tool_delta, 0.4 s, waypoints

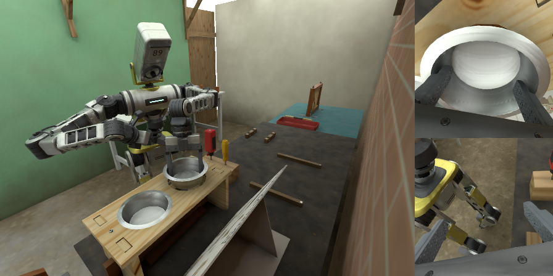R -257 344 762, 29 57 77, 94 -1 -35, 110. L -89 364 558, 3 96 -26, 100 0 10, 89. Base. Camera 561, -2 40 91, 100 4 0

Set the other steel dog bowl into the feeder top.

R500500500500500500501 L508500533500500499503 B500500500
